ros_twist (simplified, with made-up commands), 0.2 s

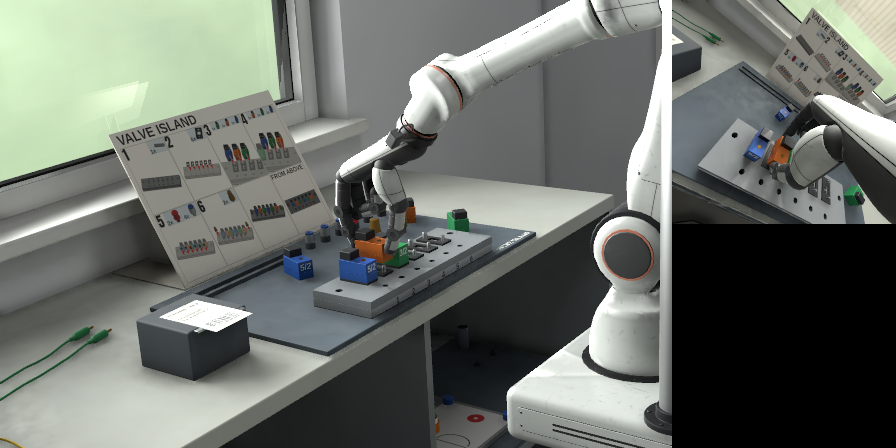R 504 47 93, 2 0 -100, 100 1 2, 29, tips 20 33 176, 20 103 177, 9 64 89, -14 61 79, -31 59 72. Base. Camera -564 1422 656, 61 -74 -29, -78 -62 -8

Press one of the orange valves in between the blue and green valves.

twist: {linear: {x: 0.003, y: 0.000, z: -0.002}, angular: {x: 0.00, y: 0.00, z: 0.00}}
gripper: {position: 0.014}
thumb: {thumb_x: 0.000, thumb_y: 0.000, thumb_z: 0.000}
index: {index_x: 0.000, index_y: 0.000, index_z: 0.000}
middle: {middle_x: 0.000, middle_y: 0.000, middle_z: 0.000}
ring: {ring_x: 0.000, ring_y: 0.000, ring_z: 0.000}
little: {little_x: 0.000, little_y: 0.000, little_z: 0.000}
cmd_vel: {linear: {x: 0.000, y: 0.000}, angular: {z: 0.00}}
